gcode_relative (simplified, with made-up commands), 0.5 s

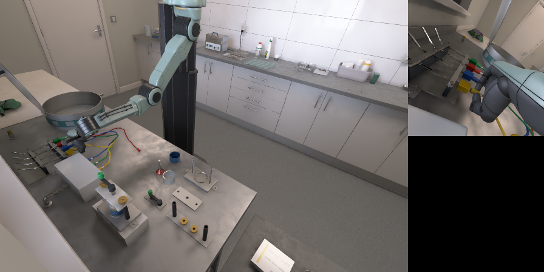R 292 -636 37, -10 -14 -99, -88 -45 15, 0, tips 21 43 127, 25 68 130, 8 54 76, -13 52 68. Base. Camera 1231 -344 745, -74 32 -59, 35 94 7

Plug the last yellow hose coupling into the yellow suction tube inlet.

G91 G1 X7.3 Y-7.6 Z-1.0 A0.2 B0.3 C2.1 S0.4
M100 (thumb) -1.9 0.3 -0.8
M100 (base) -0.2 0.0 0.0
